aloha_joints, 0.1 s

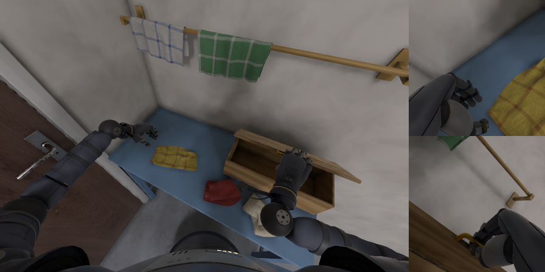R joints -2 48 -55 140 -68 -100 80, 391 -279 267, 67 -46 -59, 53 -26 81, 0, tips 15 44 123, 19 52 125, 5 48 125, -12 56 121, -27 56 108. L joints 27 44 -35 88 59 -51 -6, 576 261 102, 0 -10 -99, -89 45 -5, 30, tips 15 -24 124, 21 -69 125, 4 -69 125, -13 -70 122, -28 -71 109. Torso joints 775. Base. Head 0 52. Camera 126 -1 719, 61 0 -79, 0 -100 0
[0.472, 0.766, -0.604, 1.532, 1.027, -0.885, -0.103, 0.31, 0.015, -0.024, 0.124, 0.021, -0.069, 0.125, 0.004, -0.069, 0.125, -0.013, -0.070, 0.122, -0.028, -0.071, 0.109, -0.027, 0.842, -0.968, 2.444, -1.194, -1.740, 1.397, 0.00, 0.015, 0.044, 0.123, 0.019, 0.052, 0.125, 0.005, 0.048, 0.125, -0.012, 0.056, 0.121, -0.027, 0.056, 0.108, 0.775, 0.000, 0.000, 0.000, 0.000, 0.909]

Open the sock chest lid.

[0.469, 0.768, -0.603, 1.534, 1.028, -0.884, -0.102, 0.31, 0.015, -0.024, 0.124, 0.021, -0.069, 0.125, 0.004, -0.069, 0.125, -0.013, -0.070, 0.122, -0.028, -0.071, 0.109, -0.019, 0.838, -0.957, 2.460, -1.184, -1.748, 1.372, 0.00, 0.018, 0.065, 0.113, 0.019, 0.039, 0.119, 0.005, 0.043, 0.122, -0.012, 0.054, 0.121, -0.027, 0.057, 0.109, 0.775, 0.000, 0.000, 0.000, 0.000, 0.909]
